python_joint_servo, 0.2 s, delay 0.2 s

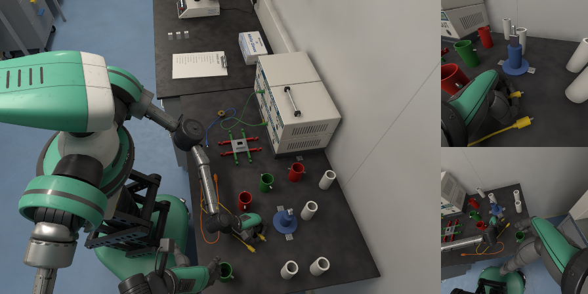R joints -5 68 40 129 98 -84 59, 390 -271 267, -11 67 -73, 94 -16 -29, 96, tips 15 -12 123, 21 106 124, 4 106 125, -13 107 122, -28 104 102. L joints 69 -7 -87 63 13 -85 142, 588 -127 -2, 44 -32 -84, -59 -81 0, 1, tips 18 -35 106, 19 -57 108, 7 -44 65, -10 -41 58, -22 -41 53. Torso joints 230. Base. Camera 474 -457 1016, -5 58 -82, 100 9 -1
right.servo_j([-0.091, 1.190, 0.702, 2.246, 1.707, -1.458, 1.030])
right.gripper.move(0.096)
right.move_thumb(0.015, -0.012, 0.123)
right.move_index(0.021, 0.106, 0.124)
right.move_middle(0.004, 0.106, 0.125)
right.move_ring(-0.013, 0.107, 0.122)
right.move_little(-0.028, 0.104, 0.102)
left.servo_j([1.201, -0.122, -1.519, 1.100, 0.221, -1.478, 2.482])
left.gripper.move(0.001)
left.move_thumb(0.018, -0.035, 0.106)
left.move_index(0.019, -0.057, 0.108)
left.move_middle(0.007, -0.044, 0.065)
left.move_ring(-0.010, -0.041, 0.058)
left.move_little(-0.022, -0.041, 0.053)
torso.move(0.230)
base.move(0.000, 0.000, 0.000)

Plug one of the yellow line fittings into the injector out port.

left.servo_j([1.256, -0.087, -1.471, 1.209, 0.263, -1.568, 2.447])
left.gripper.move(0.000)
left.move_thumb(0.020, -0.048, 0.098)
left.move_index(0.022, -0.042, 0.099)
left.move_middle(0.007, -0.045, 0.062)
left.move_ring(-0.010, -0.042, 0.055)
left.move_little(-0.022, -0.043, 0.050)
